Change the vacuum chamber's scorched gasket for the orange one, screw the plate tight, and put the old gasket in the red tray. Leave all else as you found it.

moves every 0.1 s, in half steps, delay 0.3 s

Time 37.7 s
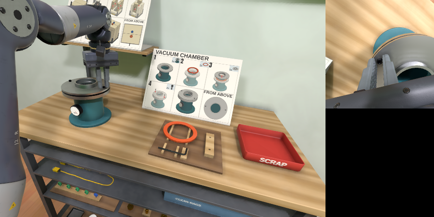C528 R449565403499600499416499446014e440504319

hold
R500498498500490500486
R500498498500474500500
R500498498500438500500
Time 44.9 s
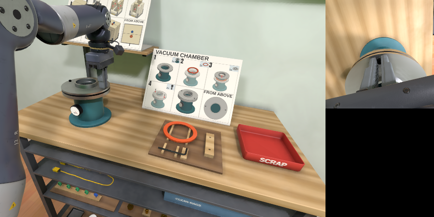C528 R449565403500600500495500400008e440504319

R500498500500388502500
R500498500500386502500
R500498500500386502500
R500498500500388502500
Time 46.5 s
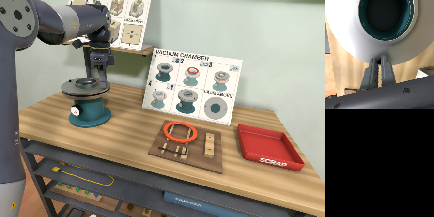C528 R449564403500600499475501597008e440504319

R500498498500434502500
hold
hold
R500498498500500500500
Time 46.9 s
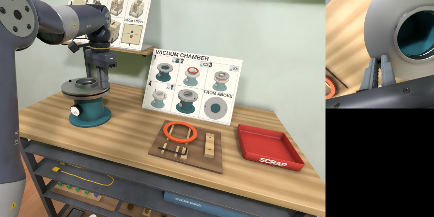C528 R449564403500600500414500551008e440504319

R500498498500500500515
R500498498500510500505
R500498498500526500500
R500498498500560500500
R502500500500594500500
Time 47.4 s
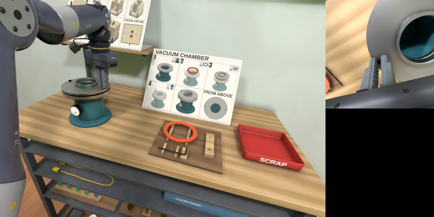C528 R449564403500600500412500547009e440504319

R502500500502608498500
R500498498502612498500
R500498498500612500500
R502500498500614500500
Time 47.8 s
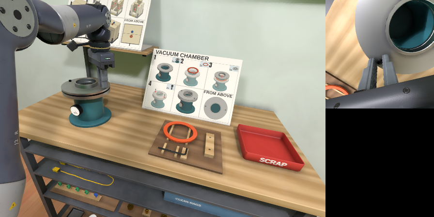C528 R449564403500600499441500581013e440504319

R502500498500614498500
R500498498500612498500
R500498500500614500500
R500498500500612500500
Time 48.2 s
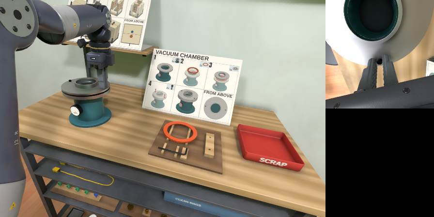C528 R449564403500600500523500597013e440504319

R502500498500612498500
R500500498500612498500
R500498498502612498500
R500498498502612498500
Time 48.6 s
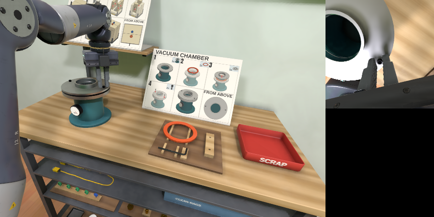C528 R449564403499600500589501546013e440504319

R502498498500612500500
R502500500500612500500
R502500500500612498500
R500498498500614498500
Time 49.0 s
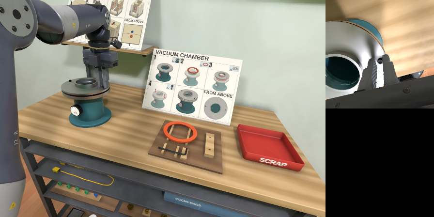C528 R449564403500600500593500463013e439504319

R500498498502614500500
R500498498502614500500
R502498498500610498500
R502500498500612498500
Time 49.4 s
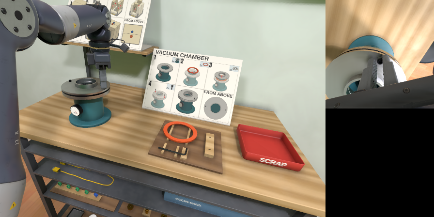C528 R449564403500600499533499406013e440504319

R500500498502612498500
R500498498502604498500
R500498500500564500500
R502500500500522500500
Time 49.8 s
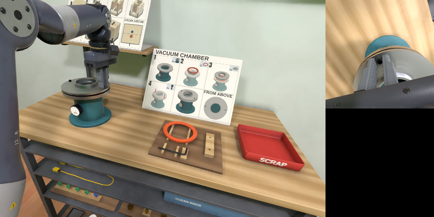C528 R449564403500600499449499414013e440504319

R502500498500504500500
hold
R500498498500498500486
R500498498500490500500
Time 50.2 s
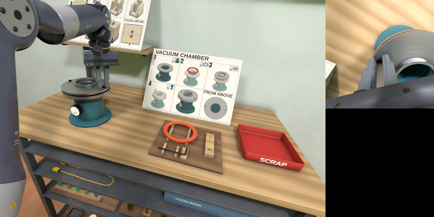C528 R449564403500600500414500449013e440504319

R500498498500474500500
R500498498500440502500
R500500498500406502500
R500500498500390502500
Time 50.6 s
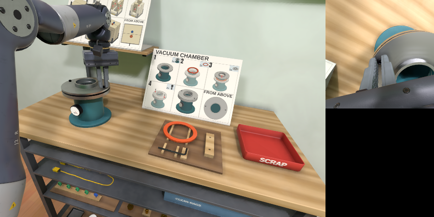C528 R449564403500600500415500447009e440504319

R500500498498386502500
R500500498498388502500
R500500498500388502500
R500500498500386502500
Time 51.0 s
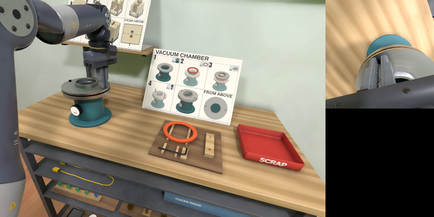C528 R449564403500600500463500407008e440504319

R500500498498388502500
R500500498498388502500
R500500498500388502500
R500500498500388502500
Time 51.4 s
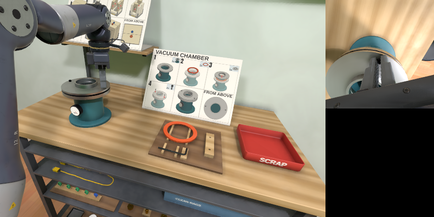C528 R449564403500600500547500412007e440504319

R500500498500388502500
R500500498498388502500
R500500498498388500500
R500498498500388502500
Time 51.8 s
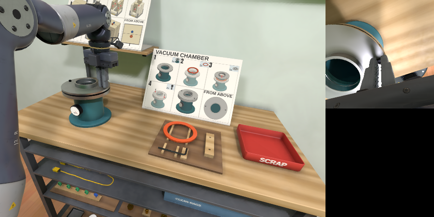C528 R449564403500600500598500478007e440504319

R500498498500388502500
R500498498500388502500
R500498498500386502500
R500498498500388502500
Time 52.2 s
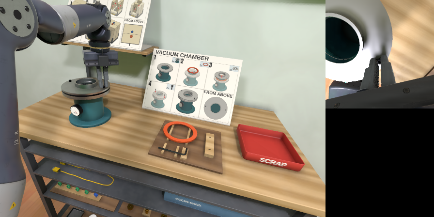C528 R449564403500600500581501559007e440504319

R500498498500388502500
R500498498500388502500
R500498498500388502500
R500498498500386502500
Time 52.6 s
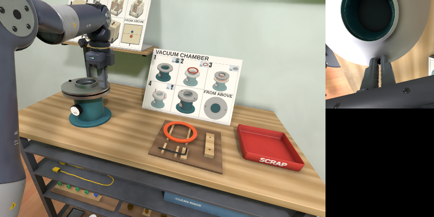C528 R449564403500600500508500600007e440504319

R500498498500394502500
R500498498500434500500
hold
hold
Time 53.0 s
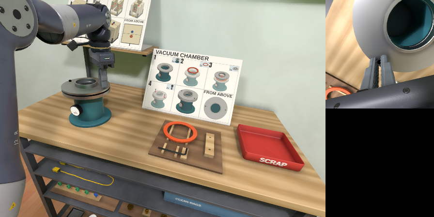C528 R449564403500600500429500571007e440504319

hold
R500498498500510500515
R500498498500526500506
R500500498500560500500
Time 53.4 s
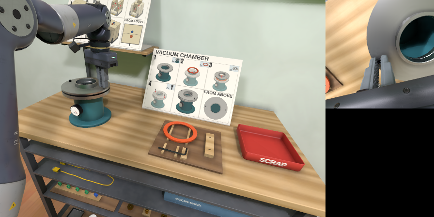C528 R449564403500600500412500547007e440504319

R500500500500594500500
R502500500500610500500
R502500498500612498500
R502498498500612498500
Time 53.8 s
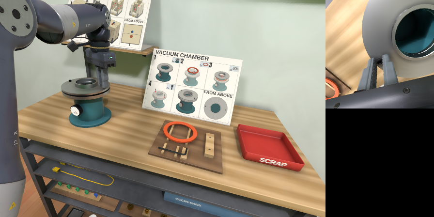C528 R449564403500600500426500567013e440504319

R500498498500612498500
R500498498500612500500
R500498498500612500500
R502498500500614498500
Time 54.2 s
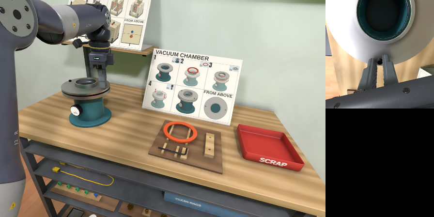C528 R449564403500600500501500600013e440504319

R502500500500614498500
R500500498502614498500
R500498498502614498500
R500498498500612500500
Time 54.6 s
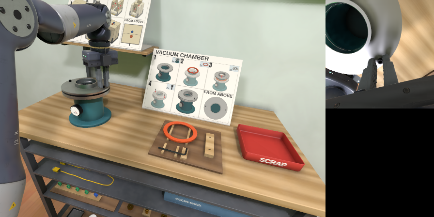C528 R449564403500600499576501564013e440504319

R502500498500612500500
R502500498500612498500
R500498498500612498500
R500498500502612498500
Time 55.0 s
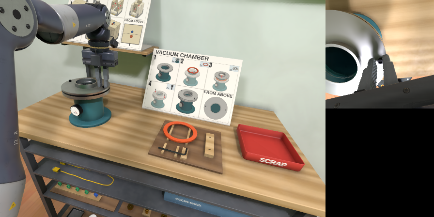C528 R449564403500600500599500483013e440504319

R502498500502612500500
R502500498500614500500
R500500498500614498500
R500498498500612498500
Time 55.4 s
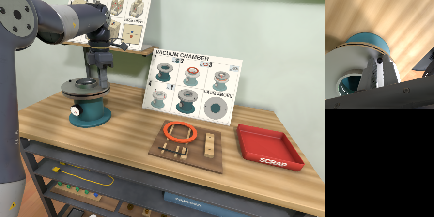C528 R449564403500600499552499415013e440504319

R500498498502612498500
R502500500502612498500
R500500500502604500500
R502498498500566500500
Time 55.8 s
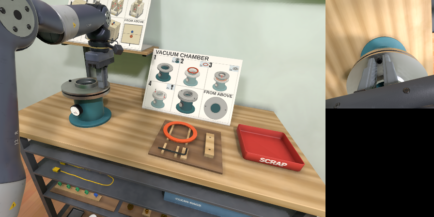C528 R449564403500600499469499405013e440504319

R502498498500522500500
hold
R500500498500500500500
R500498498
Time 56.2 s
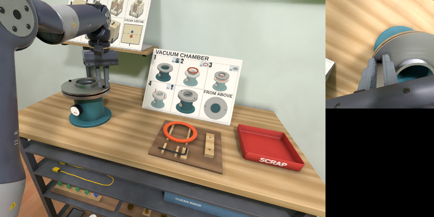C528 R449564403500600500415500448013e440504319

R500498498500498500486
R500500498500490500500
R500500498500476500500
R500500498500440502500
R500500498500404502500
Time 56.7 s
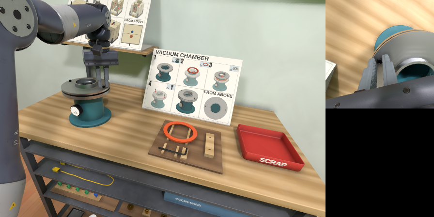C528 R449564403500600500414500449009e440504319

R500500498500390502500
R500500498498388502500
R500500498498386502500
R500500498500386502500
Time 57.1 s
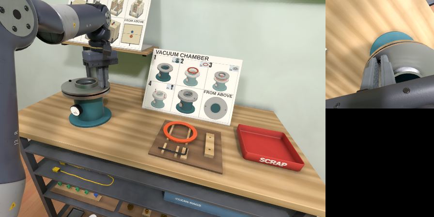C528 R449564403500600500444500417007e440504319

R500500498500388502500
R500500498498388502500
R500500498498388502500
R500500498500388502500
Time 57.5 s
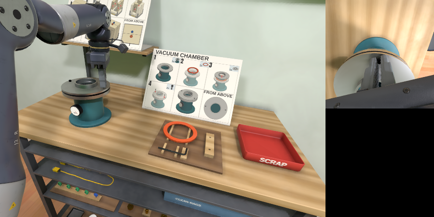C528 R449564403500600500527500404007e440504319

R500500498500388502500
R500500498500388502500
R500500498500388502500
R500500498500388500500
